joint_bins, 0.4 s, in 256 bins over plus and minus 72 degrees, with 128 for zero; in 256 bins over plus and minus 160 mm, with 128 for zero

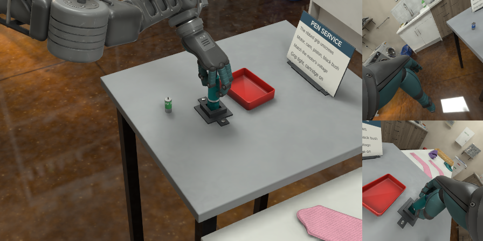R joints 78 83 -96 103 49 -90 119, 440 -587 79, 0 -4 -100, -5 -100 4, 37, tips 15 21 124, 24 73 126, 7 73 126, -10 40 66. L joints 19 -8 -55 119 -21 -114 44, 381 -77 137, 0 0 -100, -100 0 0, 96, tips 15 12 123, 21 -106 124, 4 -106 125, -13 -107 122. Torso joints 401. Camera -370 -1308 916, 53 54 -66, 71 -70 -1

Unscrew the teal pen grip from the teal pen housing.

123 104 139 85 164 96 184 99 128 128 128 128 128 128 128 128 128 128 128 128 128 128 128 128 128 128 128 255 128 128 128 128 128 128 128 128 128 128 128 128 128
